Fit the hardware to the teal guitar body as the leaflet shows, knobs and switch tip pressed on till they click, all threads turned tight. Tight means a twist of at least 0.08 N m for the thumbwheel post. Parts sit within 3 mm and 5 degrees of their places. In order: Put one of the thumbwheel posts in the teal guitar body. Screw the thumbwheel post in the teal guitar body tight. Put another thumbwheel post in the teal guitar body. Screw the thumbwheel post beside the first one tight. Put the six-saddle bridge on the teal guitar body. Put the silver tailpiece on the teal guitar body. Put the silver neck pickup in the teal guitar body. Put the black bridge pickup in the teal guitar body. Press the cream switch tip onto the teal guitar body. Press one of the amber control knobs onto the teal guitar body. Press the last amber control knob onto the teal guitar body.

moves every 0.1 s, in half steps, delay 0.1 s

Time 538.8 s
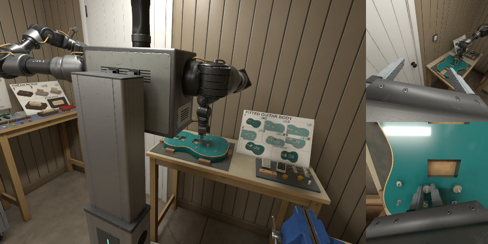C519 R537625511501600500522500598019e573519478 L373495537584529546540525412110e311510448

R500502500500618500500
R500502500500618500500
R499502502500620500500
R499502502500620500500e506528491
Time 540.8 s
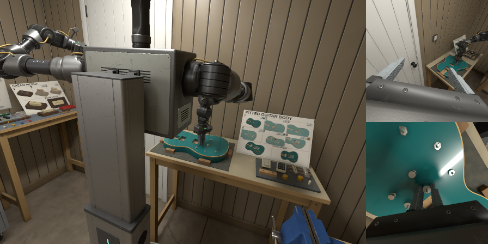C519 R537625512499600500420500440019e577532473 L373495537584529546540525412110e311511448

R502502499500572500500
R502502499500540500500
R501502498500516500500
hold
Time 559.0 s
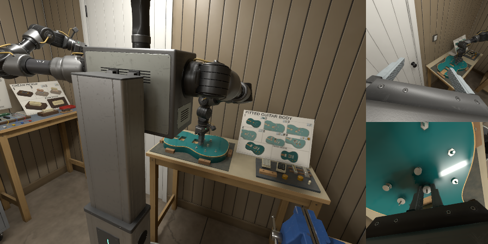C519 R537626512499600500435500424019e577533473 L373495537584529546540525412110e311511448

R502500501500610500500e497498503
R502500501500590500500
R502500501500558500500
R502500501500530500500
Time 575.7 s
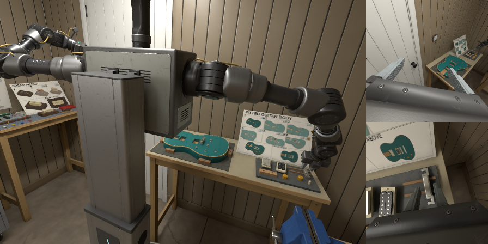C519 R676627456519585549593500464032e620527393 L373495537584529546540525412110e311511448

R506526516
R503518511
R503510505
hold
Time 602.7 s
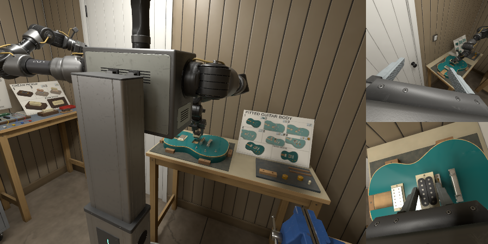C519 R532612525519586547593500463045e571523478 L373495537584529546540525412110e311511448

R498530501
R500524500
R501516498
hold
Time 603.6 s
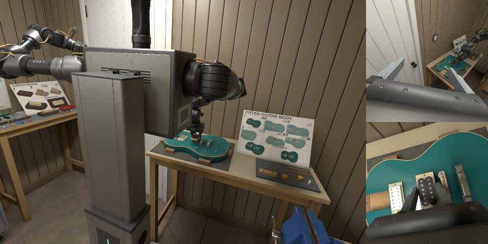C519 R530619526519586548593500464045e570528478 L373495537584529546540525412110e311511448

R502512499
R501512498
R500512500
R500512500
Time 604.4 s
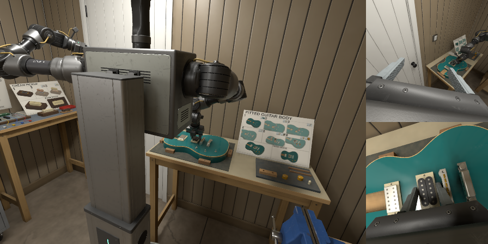C519 R530623526518586548593501464045e570532478 L373495537584529546540525412110e311511448

R500508500
R500506500
hold
R501502498499498502500
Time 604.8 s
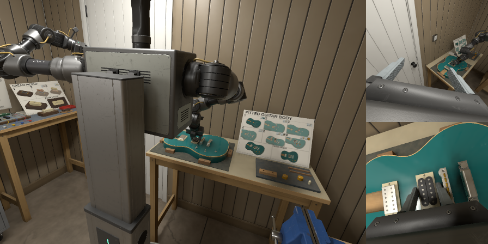C519 R530625526518586548593501464045e570533477 L373495537584529546540525412110e311511448

hold
hold
R500500500500500500500
hold
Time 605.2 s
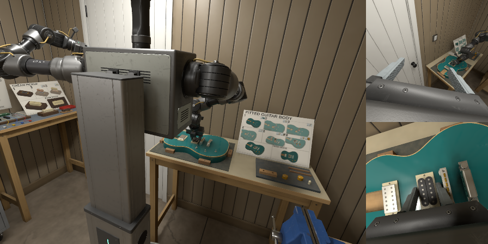C519 R530625526517586548594501465045e570533477 L373495537584529546540525412110e311511448

hold
hold
R500500500500500500510
R502500501500500500507
hold
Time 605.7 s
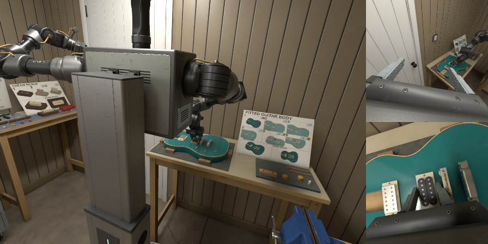C519 R530625526518586548593501465045e570533477 L373495537584529546540525412110e311511448

hold
hold
R498492499
R498482499499500502500
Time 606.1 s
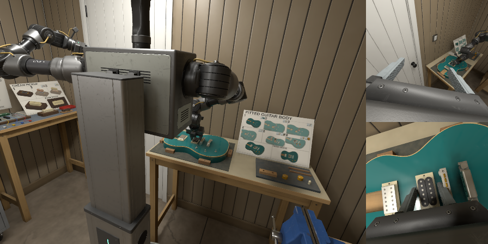C519 R531625526518586548593501465052e570533477 L373495537584529546540525412110e311511448

R501462498
R505448495
R518450488500504500500
R535466476498508499473
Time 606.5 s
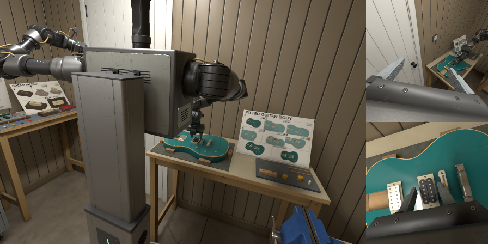C519 R531619526517586548593501465052e572529477 L373495537584529546540525412110e311511448

R563484457498512501500
R589496439498514501500
R609502425498514501500e585488436
R615502419498514501500
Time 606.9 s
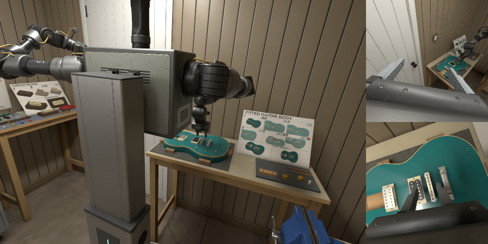C519 R541614518520587546591502458038e581525472 L373496538584529546540524412110e311511448

R617500417498516501500
R617500417498516499500
R615500419498516499500
R617502417498516499500e581492381
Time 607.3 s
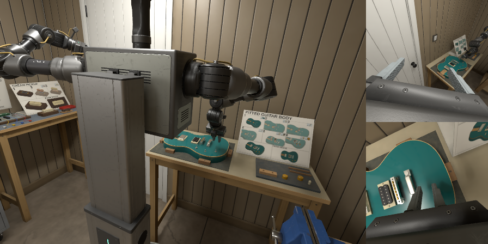C519 R564614503524587543586502449025e599523455 L373495537584529546540525412110e311511448

R617502417498516501500e575486371
R617500417500516500500
R615498419500516500500
R615500417500514500500
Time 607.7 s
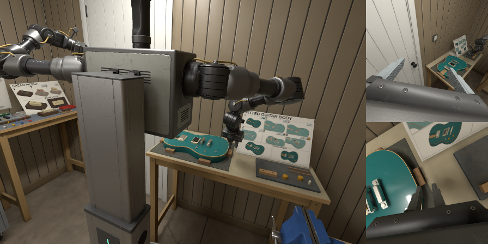C519 R586614487528588539580501440025e614521431 L373495537584529546540525412110e311511448

R617500419500514500500
R619500418500516500500
R619498418500516500500e506482373
R618500415500516500500
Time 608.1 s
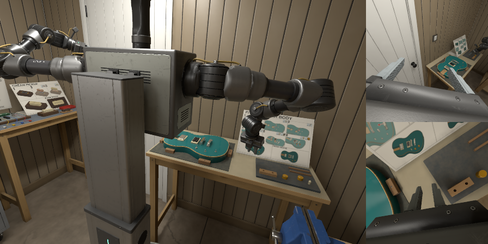C519 R609614471532588536574501432025e620520402 L373495537584529546540525412110e311511448

R615500417500516500500
R615500417501516498500
R615498419501516498500
R614500420501516498500
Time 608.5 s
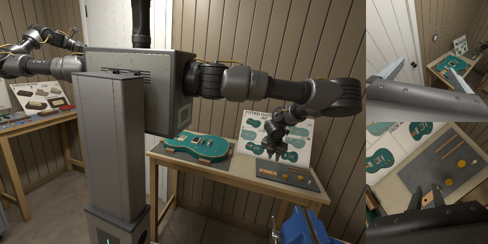C519 R632614454535588532566501425025e620518381 L373495537584529546540525412110e311511448

R611500424501516498500
R599500429501514498500
R582500439501514498500
R566500453501514498500
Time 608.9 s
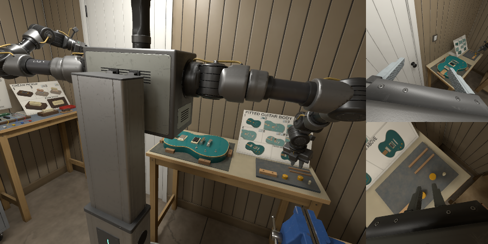C519 R653614440539587529558500419025e617517369 L373495537584529546540525412110e311511448

R546506469501512498500
R530516481500508500500
R515526491
R505532497500502500500
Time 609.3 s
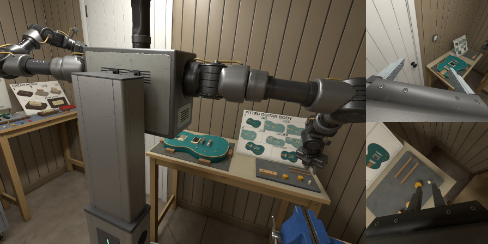C519 R663616432542587526552500414025e616517367 L373495537584529546540525412110e311511448

R501530498
R501522498
hold
hold
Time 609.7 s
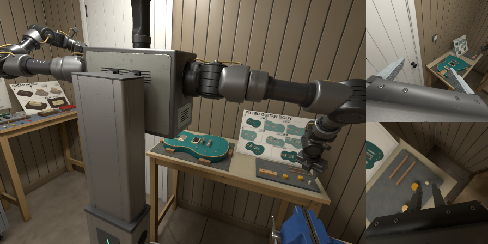C519 R664621432542587525551500414025e617518370 L373495537584529546540525412110e311511448

hold
R503510503
R509522506
R514534510499500498500
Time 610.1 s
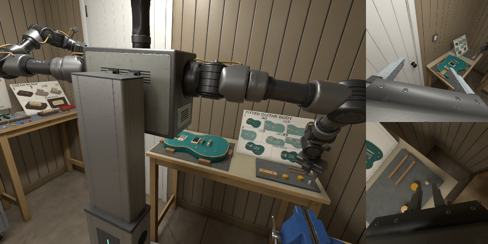C519 R664623432542587525551501414025e617519371 L373495537584529546540525412110e311511448

R518540511e509514544
R517540513e507518543
R517534513e503520534
R513528507
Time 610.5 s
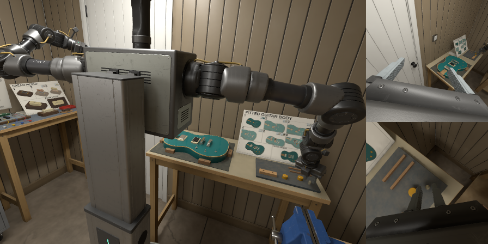C519 R667630435543587525551500414025e619521379 L373495537584529546540525412110e311511448

R509520504
hold
hold
hold
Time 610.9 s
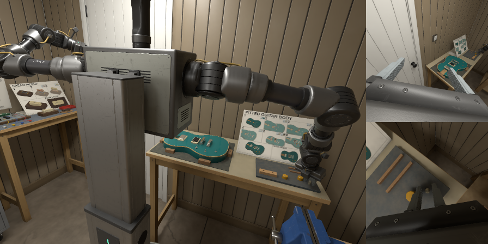C519 R669633435543587525551499414025e619525382 L373495537584529546540525412110e311511448

R500500500500498500475
hold
R501500498500500500500
hold
hold
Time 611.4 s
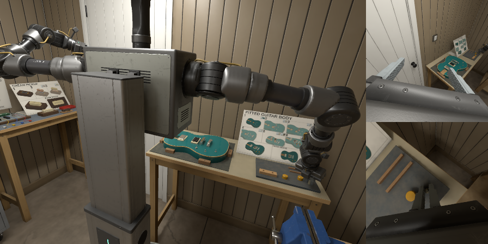C519 R669634435543587525551499414012e619525382 L373495537584529546540525412110e311511448

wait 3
R500488500
R499470502
R495440503500498500500
R486418507500496500500
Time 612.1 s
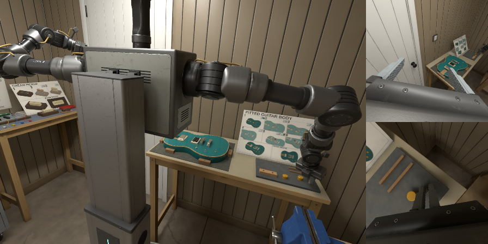C519 R669631435543587525551500414010e619523381 L373495537584529546540525412110e311511448

R465416522499492502500
R440434538498488501500
R412464558497482503500
R394486571497480503500
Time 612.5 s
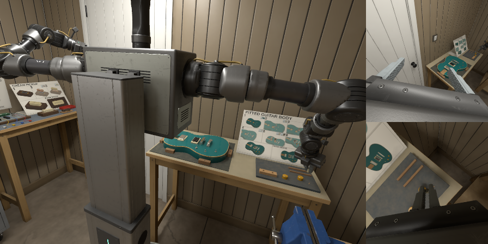C519 R663616439542587527555499417010e618518373 L373495537584529546540525412110e311511448

R383500577497478503500
R376502577497478503500e511504553
R375502575499478502500e510502563
R373500574499478502500
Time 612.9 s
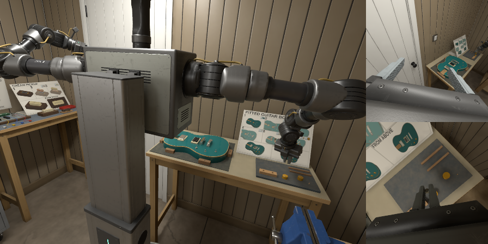C519 R641615453536588531566499425010e619518379 L373495537584529546540525412110e311511448

R372502570499478502500
R373500568499478502500
R373500566499478502500
R372500563499478502500
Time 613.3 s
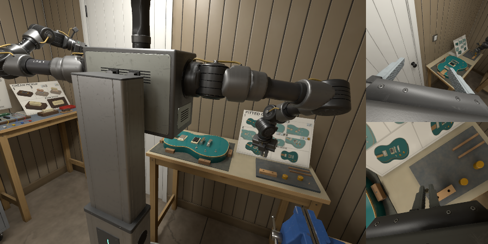C519 R616615467530588535577499436010e621520394 L373495537584529546540525412110e311511448

R368502560499476502500e488510617
R367500556500478500500
R366498554500478500500
R366500552500478500500
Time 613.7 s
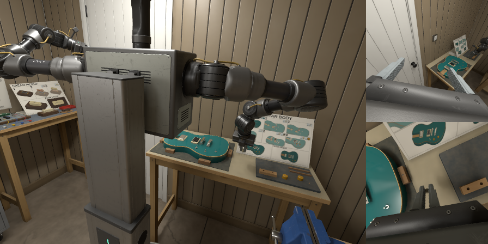C519 R591615478524589540586500448010e618522416 L373495537584529546540525412110e311511448

R365500549500478500500e439514643
R365500547502478501500e423510643
R367500543502478501500e413504641
R365500541502478499500e400510635
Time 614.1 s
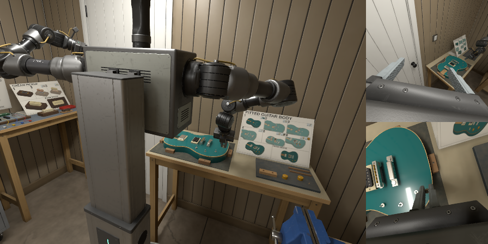C519 R565615488518588543592500461010e607525443 L373495537584529546540525412110e311511448

R372498537502478499500e399508618
R384498533502478499500
R408500525502480499500
R428500520502482499500
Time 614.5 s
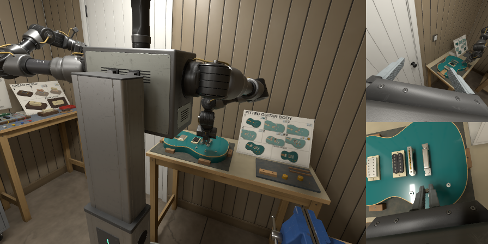C519 R540615495512588547597500476010e588527466 L373496538584529546540524412110e311511448

R456506511502486501500
R474508505502490501500
R487512503
R496512501
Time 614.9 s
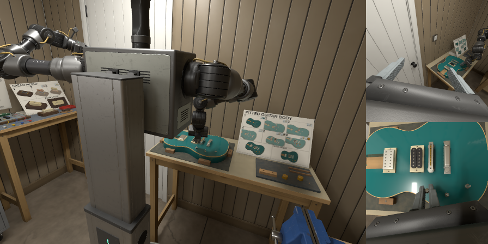C519 R530615498508587549599500485010e581529471 L373495537584529546540525412110e311511448

R500512500
hold
hold
hold
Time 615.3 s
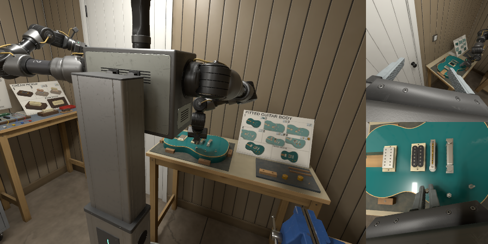C519 R529618499507587549599500486010e581531471 L373495537584529546540525412110e311511448

R500502500
R500506500
R500510500
R500512500
R501512498
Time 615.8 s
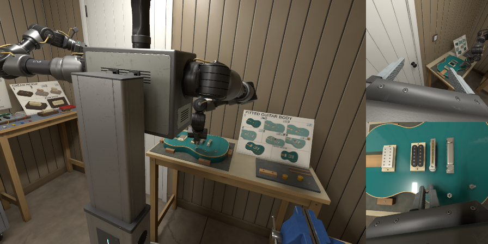C519 R529618499507587549599500486010e581532471 L373495537584529546540525412110e311511448

R502510499
R502510501
R502512501
R502514501
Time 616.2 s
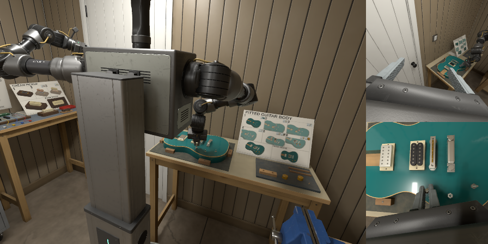C519 R529620499507587549599500486010e581534470 L373495537584529546540525412110e311511448

R502514501
R502516501
hold
R502512501
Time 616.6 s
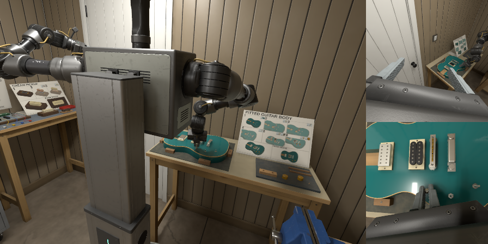C519 R529622499507587550599500486010e582536469 L373495537584529546540525412110e311511448

hold
hold
R500504500
R500500500498500499514
hold
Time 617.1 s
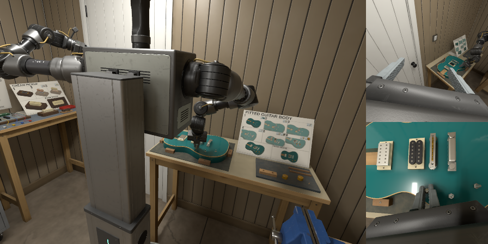C519 R529623499507587550599500486010e582536469 L373495537584529546540525412110e311511448

hold
hold
hold
R500492500
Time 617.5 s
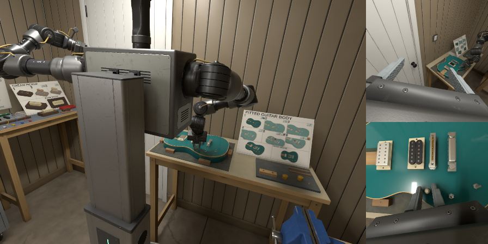C519 R529623499507587549599500486024e581536469 L373495537584529546540525412110e311511448

R502482501
R504464501e492460514
R509456496500502500500e491442520
R527462493500506500500e503438511
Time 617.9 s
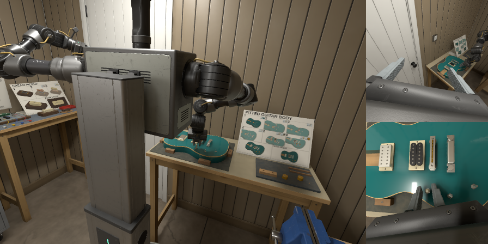C519 R529620499507587549599500486024e581533470 L373495537584529546540525412110e311511448

R554480485498512499515e531460485
R591492478498518501500e570474446
R617498471496522501500
R638502462496524501500
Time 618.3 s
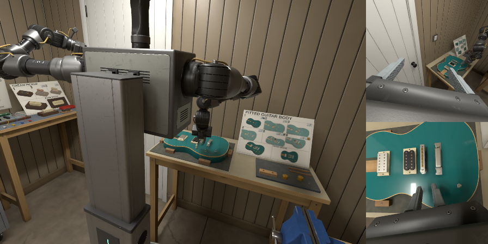C519 R538614497510587548598500479025e586524468 L373496538584529546540524412110e311511448

R639502458498524501500
R640500454498524501500
R639500450498524501500e584488353
R632500446498524501500e569488357
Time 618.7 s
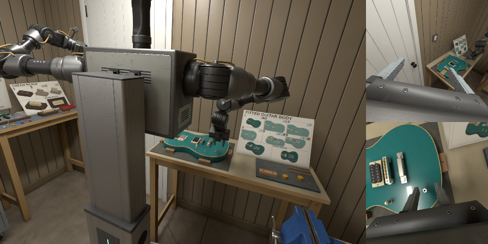C519 R565614489517588543593500463039e607522444 L374495537584529546540525412110e311511448

R632500440500524500500e554486357
R629500435500524500500
R629500428500524500500
R624498423500524500500
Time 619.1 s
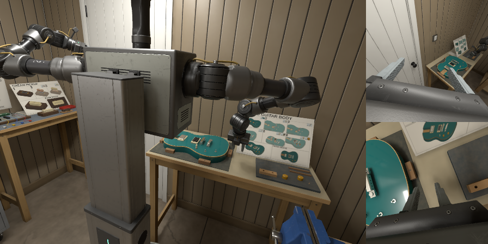C519 R591615477523589539586500449039e618520416 L373495537584529546540525412110e311511448

R619500418500524500500
R614500412501524498500
R610500413501524498500
R601498415501524498500
